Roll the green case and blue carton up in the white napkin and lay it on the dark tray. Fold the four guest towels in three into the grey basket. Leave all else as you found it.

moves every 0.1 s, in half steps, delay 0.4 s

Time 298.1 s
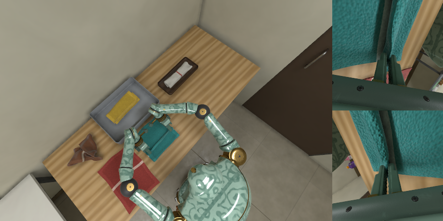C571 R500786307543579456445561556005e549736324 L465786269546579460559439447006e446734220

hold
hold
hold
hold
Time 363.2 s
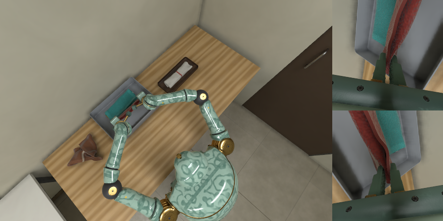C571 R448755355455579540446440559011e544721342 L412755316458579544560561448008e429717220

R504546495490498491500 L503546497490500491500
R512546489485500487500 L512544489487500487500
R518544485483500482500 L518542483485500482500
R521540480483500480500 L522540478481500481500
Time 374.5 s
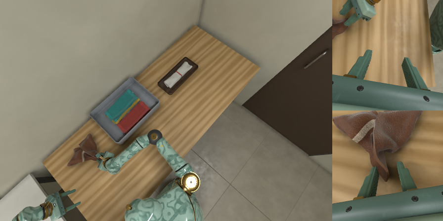C571 R379787262432567528538500593037e477744287 L375742207551581530557494418060e370724129

R503498499500500500463
hold
R500498500
hold
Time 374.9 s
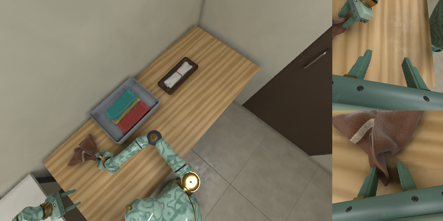C571 R378789263431567528538500593037e476746287 L375742207551581530557494418060e370724129

hold
hold
hold
R503482497503496499500
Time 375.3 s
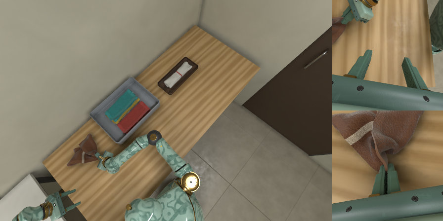C571 R378788263431567528538500593003e476746287 L375742207551581530557494418060e370724128

R506464494508492496500
R511442493511488493500
R513432492513486492500
R514426490515484492500
R516426489518482491500
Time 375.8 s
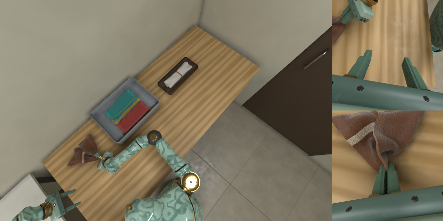C571 R378786263431567528536499593003e476745287 L375742207551581530557494418060e370724128

R516426489518480491500
R516426489518480491500
R518426489518480491500
R519426487518480491500
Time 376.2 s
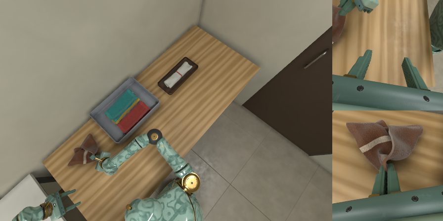C571 R380772261432568527526488596003e477735287 L375742207551581530557494418060e370724128

R521428486518478491500
R523430487518478489500
R526430485518476489500
R526428485518476491500
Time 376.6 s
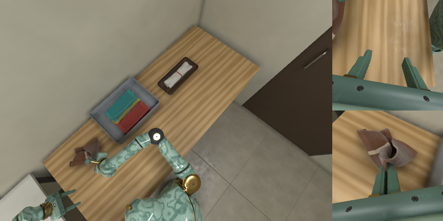C571 R384757258433569526510474596003e480723285 L375742207551580530557494418060e370724129

R528430486520474492500
R530430485520474492500
R530432485520474490500
R530430485520474490500
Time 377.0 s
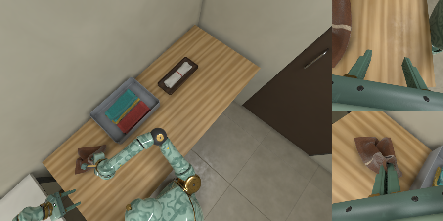C571 R389742255434571524492462592003e484713283 L375742207551580530557494418060e370724129

R532432487520474492500
R533432490520472492500
R534430492520472492500
R534426492520470492500
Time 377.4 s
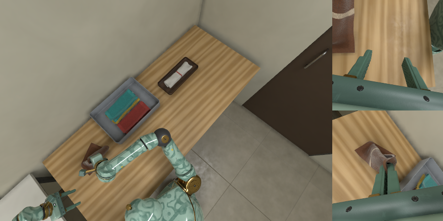C571 R395728252434572522472450582003e489704280 L375742207551581530557494418060e370724129

R538424493520470492500
R541424497520470490500e520480490
R544430502520470492500e511492497
R542438505520470492500e515492499
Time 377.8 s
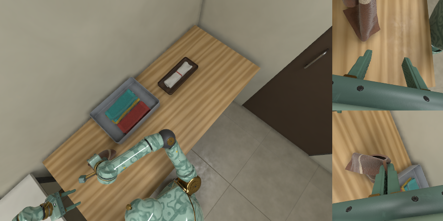C571 R402714250435573519454442567003e495697277 L375742207551581530557494418060e370724129

R542448514519472494500e519492500
R543456516516476495500e522494505
R547468524516478495500e525502514
R550474533515478494500e529508522
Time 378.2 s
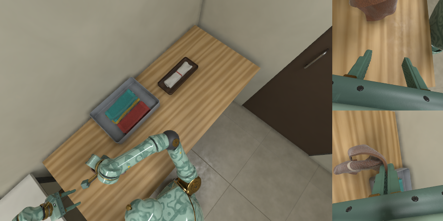C571 R411699249436575514438438547003e499693275 L375742207551581530557494418060e370724128

R556480541514480496500e537510527
R558486547512482496500e541514528
R550490542509486497500e534516526
R534494530507492498500e523512518
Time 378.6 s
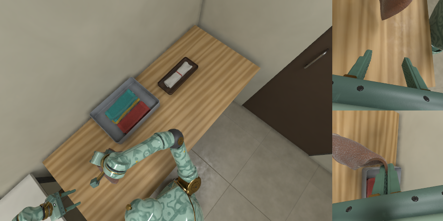C571 R420690254436576512429435527003e504692277 L375742207551581530557494418060e370724128

R518498514504496499500
hold
hold
hold
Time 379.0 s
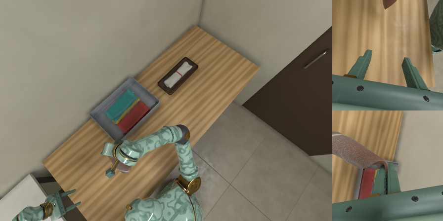C571 R431688263436576510425435514003e512695282 L375742207551581530557494418060e370724129

hold
hold
hold
hold
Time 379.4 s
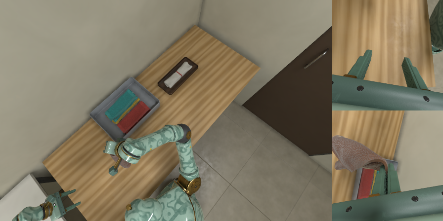C571 R432688264436576511425436512003e514695284 L375742207551581530557494418060e370724128

hold
hold
hold
hold
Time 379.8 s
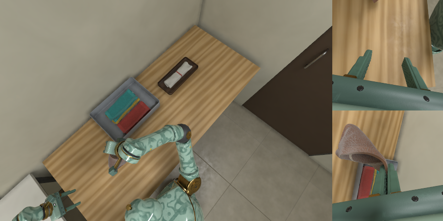C571 R432688264436576511425435512003e514695284 L375742207551581530557494418060e370724128

hold
B499495500
B496488500
B493478500
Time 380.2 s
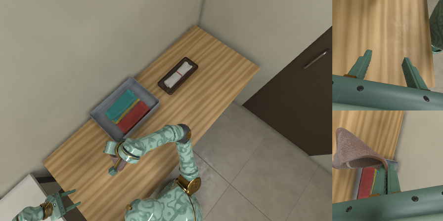C571 R432688264436576511425435512003e514695284 L375742207551581530557494418060e370724128

B490470500
B488461501
R504498501 B486455501
B484449500
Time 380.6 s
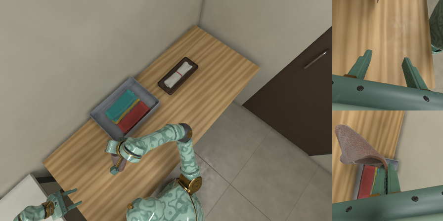C571 R434688265437577511424436512003e515695285 L377742209552580530557494418060e372724130

B483444500
B482440500
B481439500
B480439500
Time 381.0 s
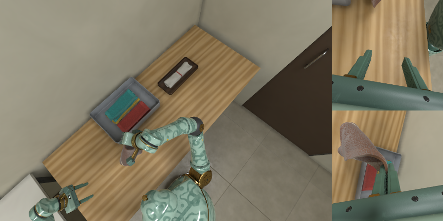C571 R450688274436576510424436512003e529695292 L393742217551580530557494418060e386724137

B481440501
B482442501
B483445500
B485450500
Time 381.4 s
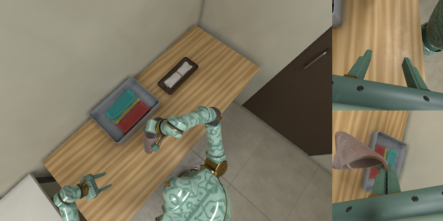C571 R473688287436576510425435512003e552695305 L416742230551581530557494418060e408724150

B487457500
B489464500
B491473500
B494481500
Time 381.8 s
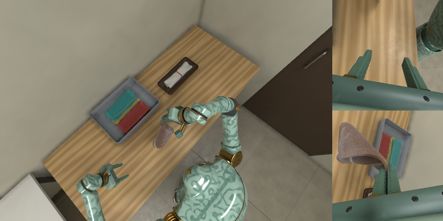C571 R495688299436576510425435512003e574695318 L438742242551581530557494418060e431724162

B497490500
hold
hold
hold
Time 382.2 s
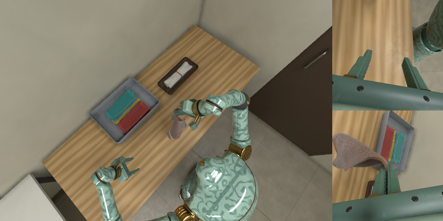C571 R508688306436576510425435512003e588695326 L451742249551581530557494418060e445724170

hold
hold
hold
hold
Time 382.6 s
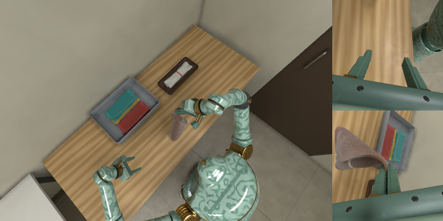C571 R509688307436576510424436512003e591695327 L452742250551581530557494418060e447724171

hold
hold
hold
hold
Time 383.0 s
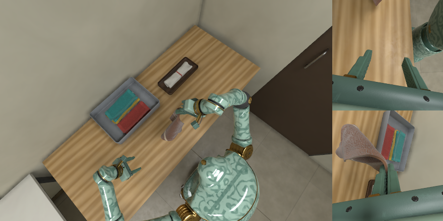C571 R509688307436576510425435512003e591695327 L452742250551581530557494418060e447724171

hold
hold
hold
hold
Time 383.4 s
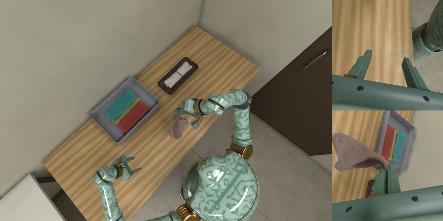C571 R509688307436576510425435512003e591695327 L452742250551581530557494418060e447724171

hold
hold
hold
hold
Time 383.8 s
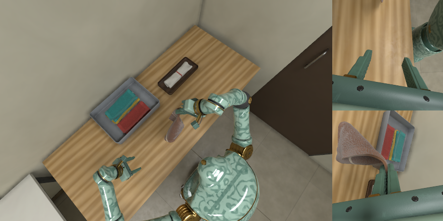C571 R509688307436576510425435512003e591695327 L452742250551581530557494418060e447724171

hold
hold
hold
hold
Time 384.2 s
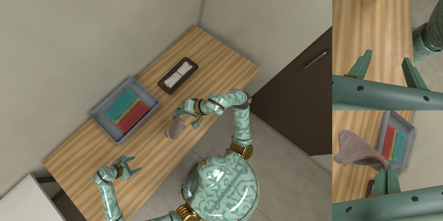C571 R509688307436576510425435512003e591695327 L452742250551581530557494418060e447724171

hold
hold
hold
hold
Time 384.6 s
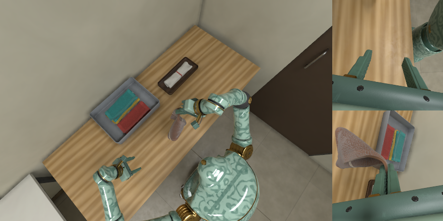C571 R509688307436576510425435512003e591695327 L452742250551581530557494418060e447724171

hold
hold
hold
hold
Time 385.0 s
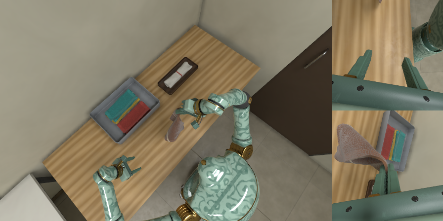C571 R509688307436576510425435512003e591695327 L452742250551581530557494418060e447724171

hold
hold
hold
hold
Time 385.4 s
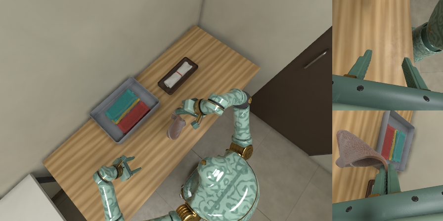C571 R509688307436576510425435512003e591695327 L452742250551581530557494418060e447724171

hold
hold
hold
hold
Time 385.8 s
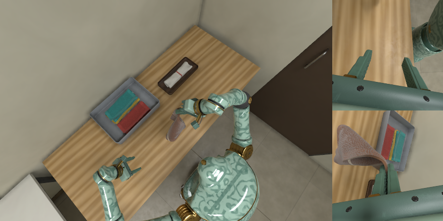C571 R509688307436576510425435512003e591695327 L452742250551581530557494418060e447724171

hold
hold
hold
hold
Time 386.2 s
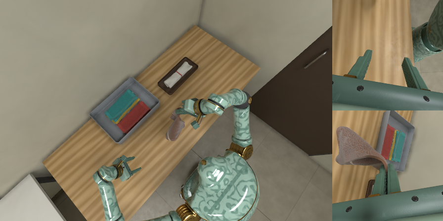C571 R509688307436576510425435512003e591695327 L452742250551581530557494418060e447724171

hold
hold
hold
hold
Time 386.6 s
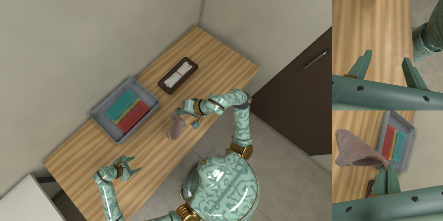C571 R509688307436576510425435512003e591695327 L452742250551581530557494418060e447724171

hold
hold
hold
hold
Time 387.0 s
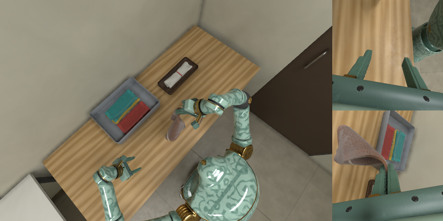C571 R509688307436576510425435512003e591695327 L452742250551581530557494418060e447724171

hold
hold
hold
hold
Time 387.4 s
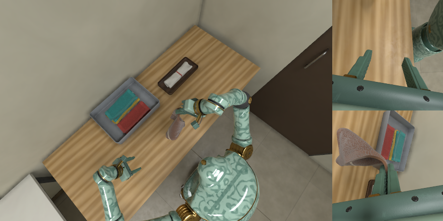C571 R509688307436576510425435512003e591695327 L452742250551581530557494418060e447724171

hold
hold
hold
hold
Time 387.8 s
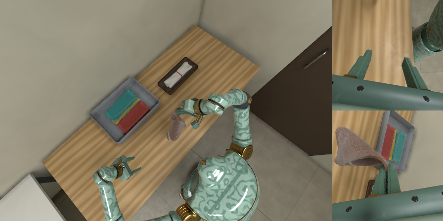C571 R509688307436576510425435512003e591695327 L452742250551581530557494418060e447724171

hold
hold
hold
hold
